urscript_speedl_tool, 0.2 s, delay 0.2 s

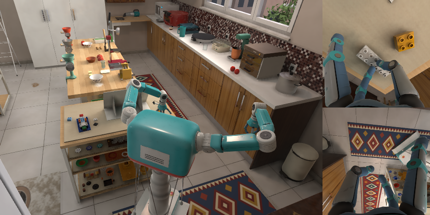R 658 968 1146, 0 100 1, -94 0 33, 18, tips 0 -15 123, 95 0 110, 0 16 123, -96 0 108. L 49 1164 1593, -1 100 1, -32 -1 95, 8, tips 0 10 123, 87 0 115, 0 -12 123, -86 0 116. Base. Camera 1202, 2 56 83, 100 -4 0

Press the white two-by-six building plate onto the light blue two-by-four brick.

speedl(in_tool([0.000, 0.000, 0.000, 0.00, 0.00, 0.00]), a=5) # right
rq_move(216) # right
set_thumb([0.000, 0.000, 0.000]) # right
set_index([0.000, 0.000, 0.000]) # right
set_middle([0.000, 0.000, 0.000]) # right
set_ring([0.000, 0.000, 0.000]) # right
speedl(in_tool([0.155, -0.010, -0.147, 0.00, 0.00, 0.22]), a=5) # left
rq_move(255) # left
set_thumb([0.000, 0.000, 0.000]) # left
set_index([0.000, 0.000, 0.000]) # left
set_middle([0.000, 0.000, 0.000]) # left
set_ring([0.000, 0.000, 0.000]) # left
set_base([0.000, 0.000, 0.00])
